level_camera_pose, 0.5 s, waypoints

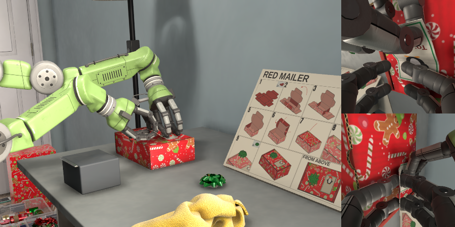R -77 312 1352, 69 58 43, 49 -82 30, 0, tips 18 -3 146, 18 8 146, -18 7 146, -18 -4 146. L -9 319 1368, 32 81 -50, -20 57 80, 13, tips 18 11 144, 18 -18 147, -18 -17 147, -18 17 146. Base. Camera 1169, -1 19 98, 100 5 0
R481578588569558543549418530000t500500500i500500500m500500500r500500500 L498580592532581450480557580013t500500500i500500500m500500500r500500500 B500500500

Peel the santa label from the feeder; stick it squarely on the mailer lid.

R481577588569558543549418530004t500493500i500505500m500505500r500494500 L497583592531581450479557580040t501528506r500505501
